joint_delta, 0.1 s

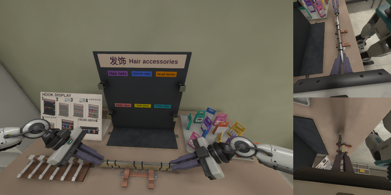R joints 69 68 -96 119 -65 38 -64, 360 -109 102, 2 75 -66, -100 1 -1, 10. L joints 85 79 -104 116 -63 53 -69, 363 221 115, 0 -61 -79, -100 1 -1, 9. Torso joints 356. Base. Head 2 33. Camera 159 4 585, 84 3 -55, 4 -100 0

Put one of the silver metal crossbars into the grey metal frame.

R544460543431549574508490 L545441528421545561507491
